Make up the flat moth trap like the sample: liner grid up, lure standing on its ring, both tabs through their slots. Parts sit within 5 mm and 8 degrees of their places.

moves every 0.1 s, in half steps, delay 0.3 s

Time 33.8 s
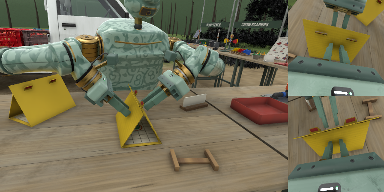C521 R489559368568571516522501403022e389531391 L503553371423561481477500597022e575536445

R445466486486508522500 L557470513499490474500
R444466485483510526510 L557468510498488468523
R448468484481512529500 L555470507498488465500
R451468485480512531511 L550470507497488463533
R454468485480512531500 L547472509497488463500
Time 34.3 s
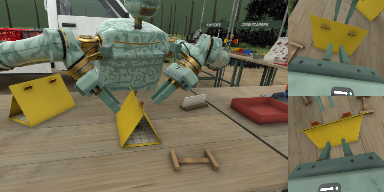C521 R480553365559581506518494402045e385526394 L513548373436573476470506595022e581527447

R454468485481512529509 L549472508499488462510
R457470486481512529500 L548472507500488464500
R458470487481512529505 L545470506499488467505
R464474490485510524500 L538476506498490472500
R474482493489506519500 L528482505498492479500
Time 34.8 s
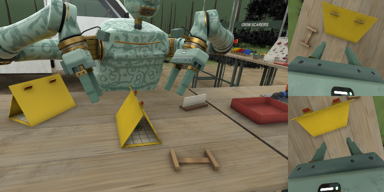C521 R467545361535592485510481402065e386521393 L526541374466589469464517592065e583510450

R487490494 L514490503499496488500
hold
hold
hold
hold
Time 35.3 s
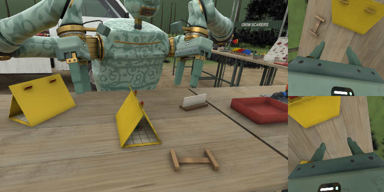C521 R462542359522595476508474404070e387518392 L532537375482593467462524589070e582502451

hold
hold
hold
hold
hold
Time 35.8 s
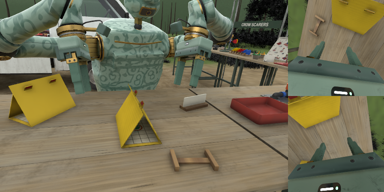C521 R462542359522595476508474404070e387518392 L531537375482593467462524589070e582502451

hold
hold
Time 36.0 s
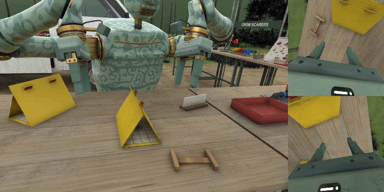C521 R462542359522595476509474404070e387518392 L531537375482593467462524589070e582502451

hold
hold
hold
hold
hold
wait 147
done
